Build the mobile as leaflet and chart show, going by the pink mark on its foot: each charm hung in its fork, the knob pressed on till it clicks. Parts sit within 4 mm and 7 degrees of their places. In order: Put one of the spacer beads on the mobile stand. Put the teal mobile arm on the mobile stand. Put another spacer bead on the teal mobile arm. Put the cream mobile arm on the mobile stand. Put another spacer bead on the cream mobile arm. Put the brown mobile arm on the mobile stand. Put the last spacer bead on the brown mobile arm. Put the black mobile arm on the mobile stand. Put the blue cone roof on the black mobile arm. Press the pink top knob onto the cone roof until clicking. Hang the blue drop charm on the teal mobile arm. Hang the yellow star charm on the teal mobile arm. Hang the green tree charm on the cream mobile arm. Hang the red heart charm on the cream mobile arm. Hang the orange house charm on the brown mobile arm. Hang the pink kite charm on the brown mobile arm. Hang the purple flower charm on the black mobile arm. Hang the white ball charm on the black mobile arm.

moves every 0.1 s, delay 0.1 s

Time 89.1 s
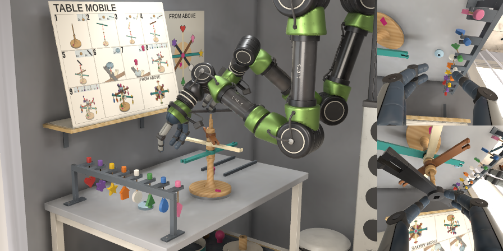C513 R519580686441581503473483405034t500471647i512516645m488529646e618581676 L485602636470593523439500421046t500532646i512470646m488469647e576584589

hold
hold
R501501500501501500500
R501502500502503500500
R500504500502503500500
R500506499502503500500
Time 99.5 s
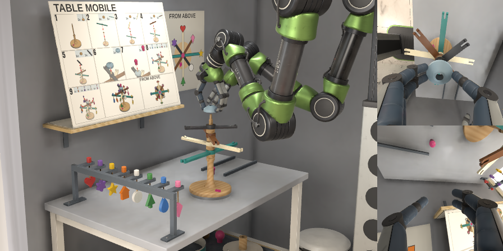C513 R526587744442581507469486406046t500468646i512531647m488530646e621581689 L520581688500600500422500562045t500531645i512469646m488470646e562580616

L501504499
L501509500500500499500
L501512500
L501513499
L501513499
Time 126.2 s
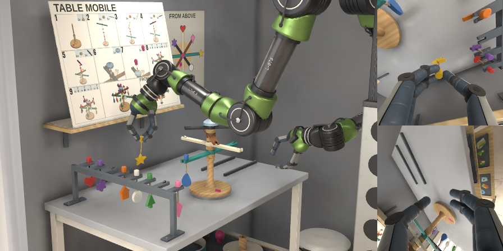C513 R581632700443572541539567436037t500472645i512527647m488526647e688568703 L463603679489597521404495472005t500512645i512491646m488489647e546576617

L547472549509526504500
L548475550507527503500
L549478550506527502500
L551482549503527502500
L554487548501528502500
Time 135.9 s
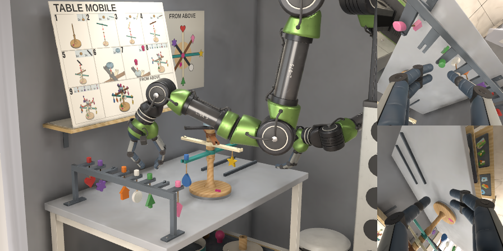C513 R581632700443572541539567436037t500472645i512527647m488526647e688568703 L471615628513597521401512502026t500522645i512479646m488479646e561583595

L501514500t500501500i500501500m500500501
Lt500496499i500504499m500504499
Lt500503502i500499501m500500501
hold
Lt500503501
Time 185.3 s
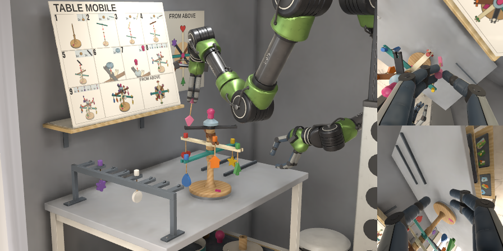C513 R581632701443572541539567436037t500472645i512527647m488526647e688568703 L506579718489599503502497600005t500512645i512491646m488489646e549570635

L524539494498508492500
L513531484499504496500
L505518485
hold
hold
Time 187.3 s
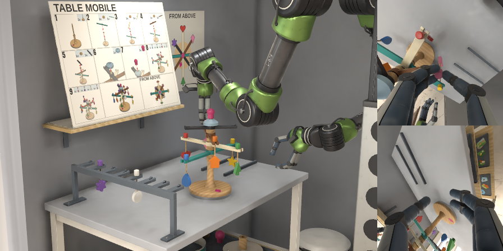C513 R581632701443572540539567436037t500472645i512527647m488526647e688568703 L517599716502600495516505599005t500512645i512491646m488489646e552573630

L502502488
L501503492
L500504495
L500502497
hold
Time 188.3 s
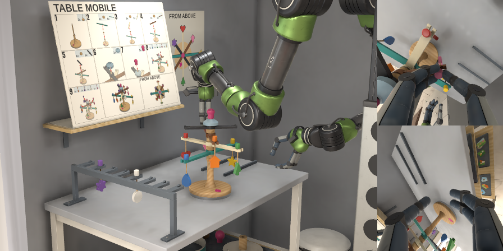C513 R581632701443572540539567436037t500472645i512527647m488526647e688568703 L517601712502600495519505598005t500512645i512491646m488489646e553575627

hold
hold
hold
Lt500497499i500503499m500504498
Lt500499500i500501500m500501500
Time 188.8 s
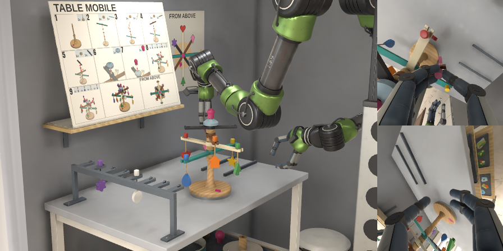C513 R581632701443572540539567436037t500472645i512527647m488526647e688568703 L517601712501600494523505597005t500512645i512491646m488489646e553574627

Lt500502500i500498500m500499500
Lt500503500i500497500m500497500
Lt500504500i500496500m500496500
Lt500508500i500489500m500491500
Lt500508500i500489500
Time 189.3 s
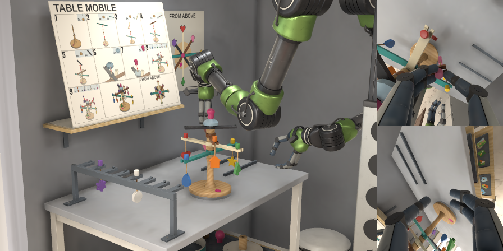C513 R581632701443572540539567436037t500472645i512527647m488526647e688568703 L517601712501600494523505597013t500516645i512488646m488485647e553574627

Li500492500
hold
hold
L500494499
L500484499
L499472499
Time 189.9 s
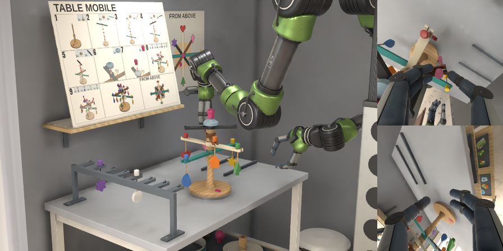C513 R581632701443572540539567436037t500472645i512527647m488526647e688568703 L517601712501600494523505597028t500523645i512478646m488478647e553574627

L497462498501498500500
L494454490502495501500t500500501
L491449477503492501500
L493450462504490501500
L498458449504491500500
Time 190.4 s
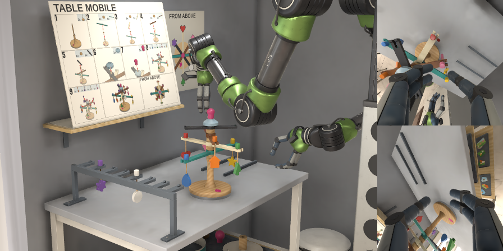C513 R581632701443572540539567436037t500472645i512527647m488526647e688568703 L515582708500600498517502599028t500523646i512478646m488478647e550573629

L505471439503493500500
L511484433501495500500
L515498432
L518513435499498499500
L517528442
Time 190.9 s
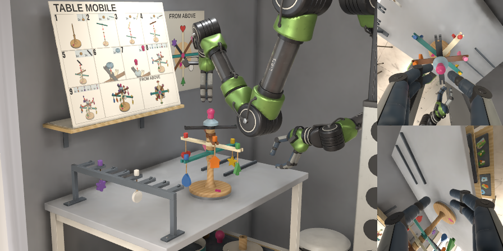C513 R581632700443572540539567436037t500472645i512527647m488526647e688568703 L518573681500600502508498600028t500523646i512478646m488478647e556580613

L514541453498499500500
L510544467
L505540481498499501500
L502528492
L501515497
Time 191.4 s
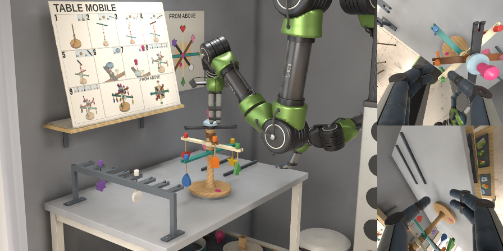C513 R581632700443572541539567436037t500472645i512527647m488526647e688568703 L522588665500600500507500600028t500523646i512478646m488478647e568584597

hold
L500501499
hold
hold
L500510499501499499500t500498500i500501500m500501500
L499520499
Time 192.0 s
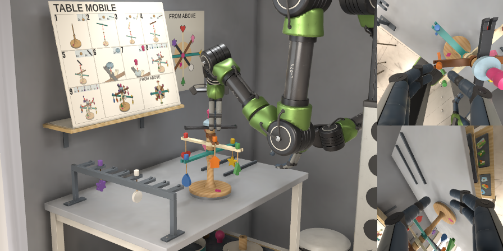C513 R581632700443572541539567436037t500472645i512527647m488526647e688568703 L522592664500600500506500600028t500523646i512478646m488478647e571584595

L500525499
L500522499m500501500
L500514499
hold
L500501499
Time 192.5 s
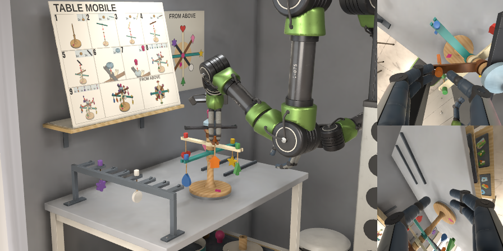C513 R581632700443572541539567436037t500472645i512527647m488526647e688568703 L522601664501600500505500600025t500521646i512479646m488479647e574584591

hold
hold
Lt500495500i500504500m500504500
Lt500494500i500505500m500505500
Lt500494500m500505500
Lt500494500i500505500m500505500
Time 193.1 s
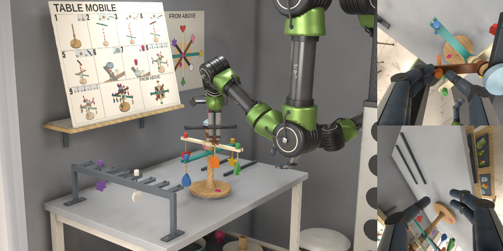C513 R581632700443572541539567436037t500472645i512527647m488526647e688568703 L522601664501600500505500600019t500518646i512482646m488482647e574584591

Lt500494500i500505500m500505500
Lt500494500i500505500m500505500
Li500505500m500505500
Lt500498499i500501500m500501499
Lt500495497i500502498m500504498
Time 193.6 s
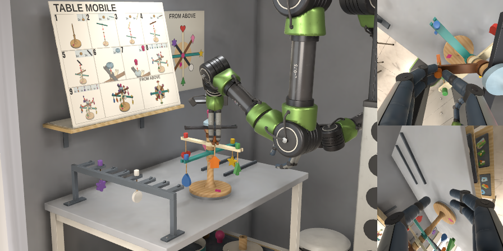C513 R581632700443572541539567436037t500472645i512527647m488526647e688568703 L522601664501600500505500600008t500512647i512487647m488487647e574584591

Lt500491496i500505498m500506497
Lt500490495i500507497m500508497
L500499499t500491496
L500498499
Lt500493497
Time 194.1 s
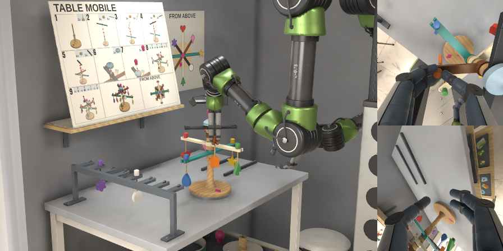C513 R581632700443572541539567436037t500472645i512527647m488526647e688568703 L522601664501600500505500600005t500509645i512487646m488487647e574584591

L500499500500501500500
L500499500500502500500
hold
hold
L501500499500501500500
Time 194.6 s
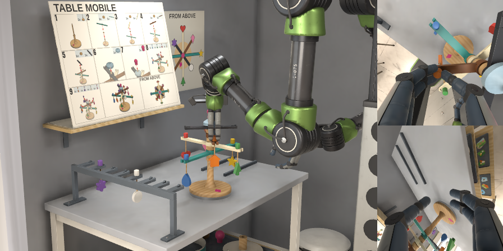C513 R581632700443572541539567436037t500472645i512527647m488526647e688568703 L522601664501600500507500600005t500509645i512487646m488487647e574584591

L501500499500502500500
hold
hold
L500500499500501499500
L500500499500502499500
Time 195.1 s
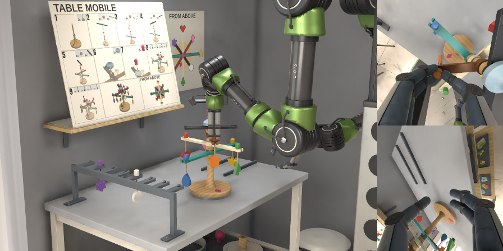C513 R581632700443572541539567436037t500472645i512527647m488526647e688568703 L522601664501600500509500600005t500509645i512487646m488487647e573584591

hold
L500500499500502500500
hold
hold
L501499499500501500500
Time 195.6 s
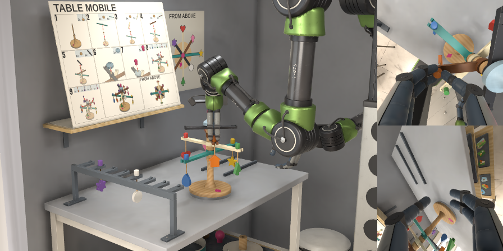C513 R581632700443572541539567436037t500472645i512527647m488526647e688568703 L522601664501600500512500599005t500509645i512487646m488487647e573584592

L501499499500502500500
hold
hold
L500500499500501499500
L500500499500502499500
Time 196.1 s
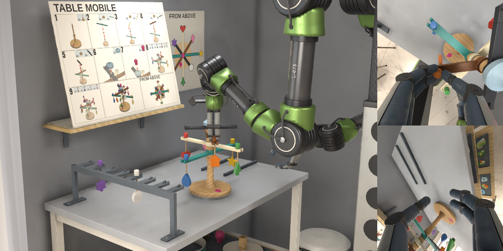C513 R581632700443572541539567436037t500472645i512527647m488526647e688568703 L522601664501600500513500599005t500509645i512487646m488487647e573584592

hold
L501500499500502500500
hold
hold
hold
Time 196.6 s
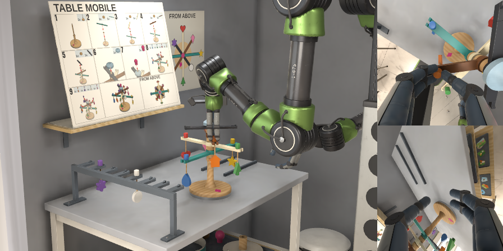C513 R581632700443572541539567436037t500472645i512527647m488526647e688568703 L522601664502600500516500599005t500509645i512487646m488487647e572584593

hold
Lt500494498i500508497m500508497
hold
L500499499500499501500
L500499500499499501500
hold
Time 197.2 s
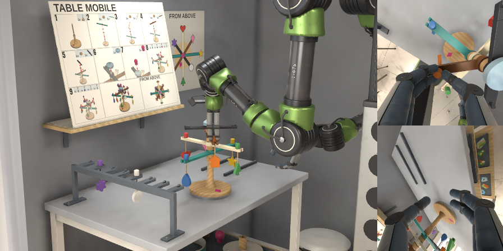C513 R581632700443572541539567436037t500472645i512527647m488526647e688568703 L522601664502600500516500599005t500510645i512488646m488488646e572584592

L501500500499499500500
L501500499499499500500
hold
L500500499499499501500
hold
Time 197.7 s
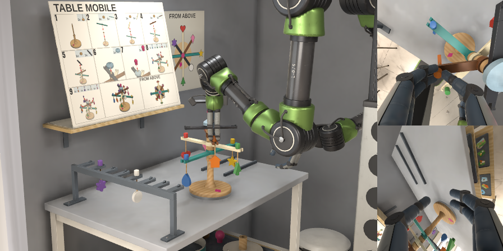C513 R581632700443572541539567436037t500472645i512527647m488526647e688568703 L522601664502600498514502599005t500510645i512488646m488488646e572584593

L500500500499499501500
hold
L501499500499499500500
L501499499499498500500
hold
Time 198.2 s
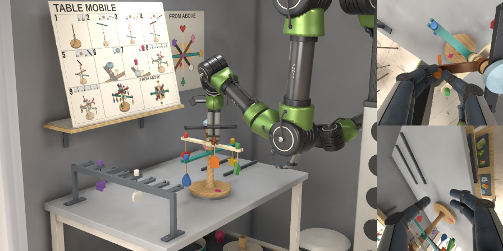C513 R581632700443572541539567436037t500472645i512527647m488526647e688568703 L522601665501600497513503599005t500510645i512488646m488488646e572584593

hold
L500500500499499501500
hold
hold
L501500499500499500500
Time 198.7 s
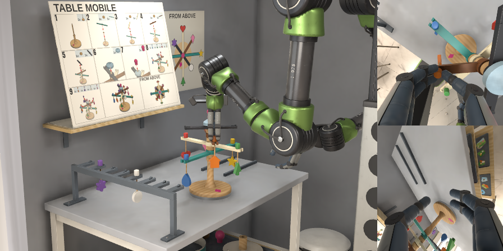C513 R581632700443572541539567436037t500472645i512527647m488526647e688568703 L522601665500600495511505599005t500510645i512488646m488488646e572584593

L501500499499499500500
L501500499499499501500
L500499500499499501500
hold
L501499500499499500500
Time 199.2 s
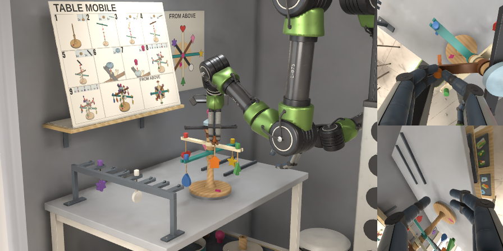C513 R581632700443572541539567436037t500472645i512527647m488526647e688568703 L522601665499600494509506599005t500510645i512488646m488488646e572584593

L501500499499499500500
hold
L500500499499499501500
hold
hold
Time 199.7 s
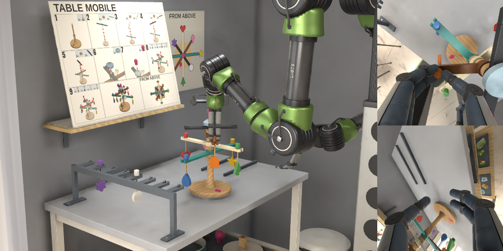C513 R581632700443572541539567436037t500472645i512527647m488526647e688568703 L522601665499600492508508599005t500510645i512488646m488488646e571584594

hold
Lt500495498i500505498m500505498
Lt500498499i500502499m500502499
Lt500501500i500499500m500499500
Lt500502500i500498500m500498500
Lt500503500i500497500m500497500
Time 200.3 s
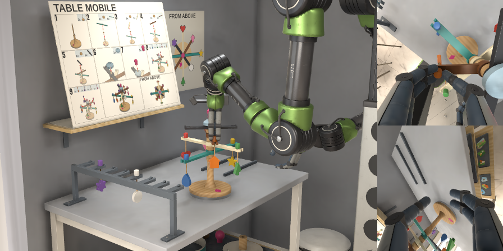C513 R581632700443572541539567436037t500472645i512527647m488526647e688568703 L522601665498600492508508599008t500512646i512487646m488487647e571584594

Lt500504500i500496500m500496500
Lt500511500i500489500m500489500
Li500492500m500493500
Lt500507500i500496500
hold
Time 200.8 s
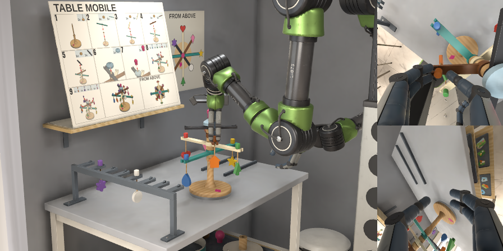C513 R581632700443572541539567436037t500472645i512527647m488526647e688568703 L522601665498600492508508599027t500522646i512478646m488478647e571584594

L501498499
L501488499
L499479499
L488479496500504504500
L473487491499509509500
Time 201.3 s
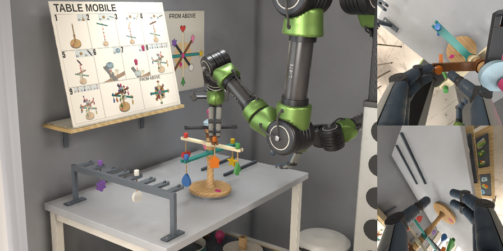C513 R581632700443572541539567436037t500472645i512527647m488526647e688568703 L522597665498600492508508599028t500523646i512478646m488478647e570584595

L454499487498515515500
L441508486498519520500
L432513488498521522500
L429513491499521523500
L427511495500520523500
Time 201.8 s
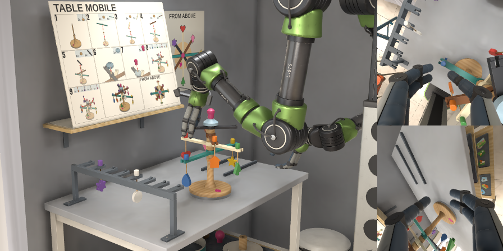C513 R581632700443572541539567436037t500472645i512527647m488526647e688568703 L498598660471596494529515594028t500523646i512478646m488478647e567583597

L427510497501519523500
L426509499502518522500
L426510500502517521500
L426511500504517520500
L427512499505516519500
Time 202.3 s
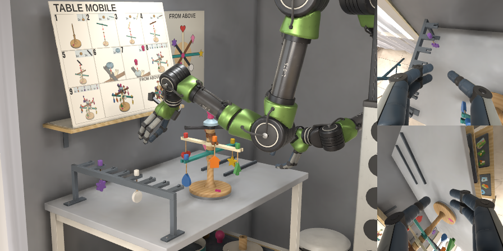C513 R581632700443572541539567436037t500472645i512527647m488526647e688568703 L461603660440580510550527582028t500523646i512478646m488478647e557582601

L429515498506515517500
L433517498506513515500
L448520499505510510500
L464521500504506506500
L482515501502503503500
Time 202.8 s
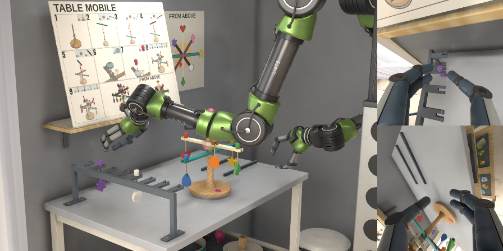C513 R581632700443572541539567436037t500472645i512527647m488526647e688568703 L435610661430566527558531575028t500523646i512478646m488478647e545579602

hold
hold
hold
hold
hold
hold
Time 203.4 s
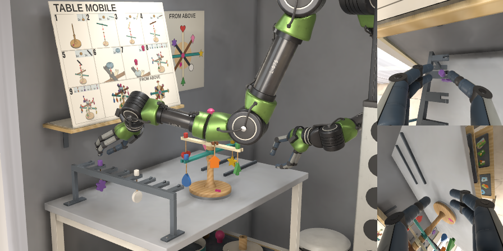C513 R581632700443572541539567436037t500472645i512527647m488526647e688568703 L432613661429565529559531574028t500523646i512478646m488478647e542578603

hold
L501499500
L501499501
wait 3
L495508501t500497500i500502500m500503500
L491516503t500496499
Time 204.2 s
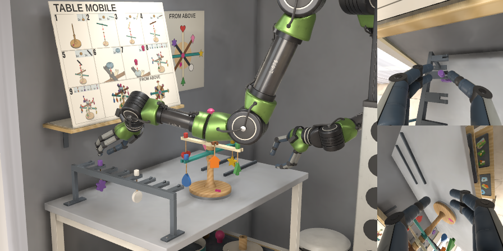C513 R581632700443572541539567436037t500472645i512527647m488526647e688568703 L432613661429565529559531574028t500523646i512478646m488478647e542578603

L488521504t500498500m500502500
L490518504t500495498i500503499m500503499
L494512502500500501500t500501500i500501500m500501500
Lt500501500m500500501
Lt500502501i500499501m500499501
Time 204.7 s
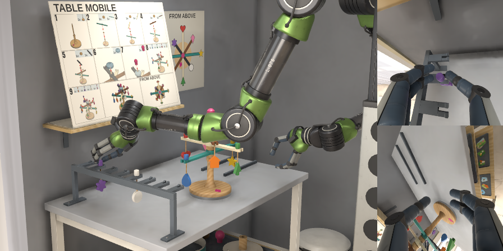C513 R581632700443572541539567436037t500472645i512527647m488526647e688568703 L428621663429564529559532574021t500519645i512481646m488481646e538576604

Lm500499500
hold
Lt500494501m500505500
Lt500492499m500509497
Lt500491499m500509497
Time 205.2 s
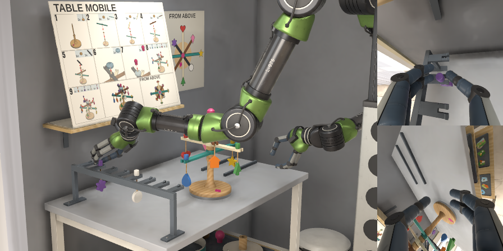C513 R581632700443572541539567436037t500472645i512527647m488526647e688568703 L428621663429564529559532574020t500518646i512480647m488482647e538576604

Lt500490497m500509497
Lt500489497m500508497
Lm500509496
hold
hold
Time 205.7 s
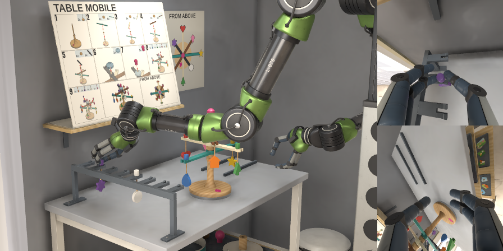C513 R581632701443572541539567436037t500472645i512527647m488526647e688568703 L428621663429564529559532574014t500515646i512480647m488489644e538576604

hold
Lm500507497
hold
Lt500490496
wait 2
L501496501
L503494504m500507498
L508494509t500492497
L513495513500499500500m501509497
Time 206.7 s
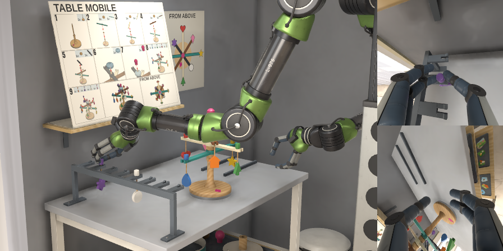C513 R581632700443572541539567436037t500472645i512527647m488526647e688568703 L429620664429564529559532574012t500513645i512480647m488488645e539576605

L520491515500497500500t500494498m501510496
L528486515500494500500m501510496
L540477514500489500500m501510496
L549470515501485499500m501510496
L556466516501481499500
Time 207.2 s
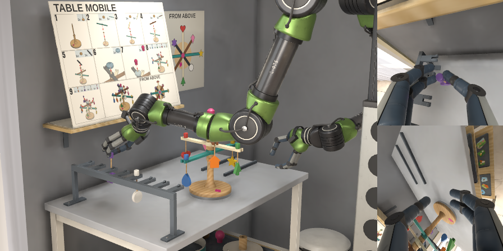C513 R581632700443572541539567436037t500472645i512527647m488526647e688568703 L438615670427564524554532578012t500513645i512480647m488488645e546579605

L559465517501479500500
L560466518501478501500
L560467518501478501500
L559467518500478501500
L559467517500479501500
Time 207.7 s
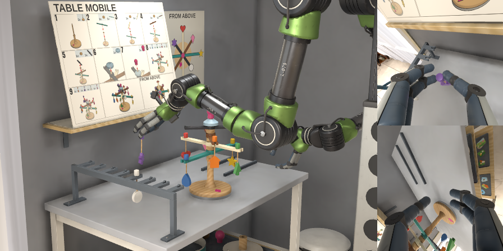C513 R581632700443572540539567436037t500472645i512527647m488526647e688568703 L466599678423564498524531592012t500513645i512480647m488488645e563582604

L557467516500480501500
L554470514500482500500
L544480510500486500500
L532491506499491499500
L518498502
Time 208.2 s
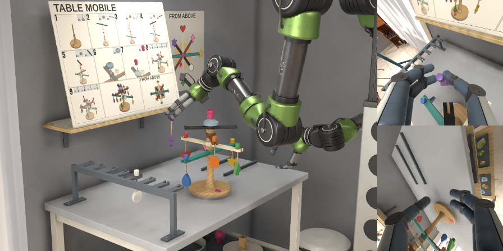C513 R581632701443572541539567436037t500472645i512527647m488526647e688568703 L488587684426563479500531595012t500513645i512480647m488488645e565582609

hold
L502500499500499500500
hold
hold
hold
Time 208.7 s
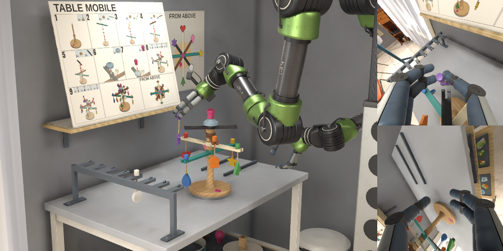C513 R581632700443572540539567436037t500472645i512527647m488526647e688568703 L493586685427564475496532595012t500513645i512480647m488488645e565582610

hold
hold
hold
L500499498
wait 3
L505508500500499498500
L510516502500499496500
L514516503
L515510502501499498500
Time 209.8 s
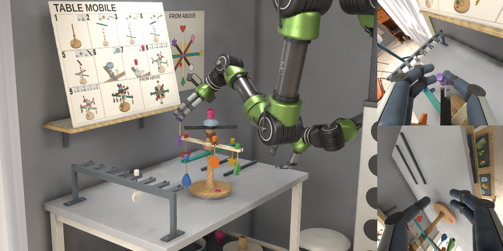C513 R581632701443572540539567436037t500472645i512527647m488526647e688568703 L495590685429566475496532595012t500513645i512480647m488488645e566582610

L514504501
L513502500
L511503499
L508504498
L504503498
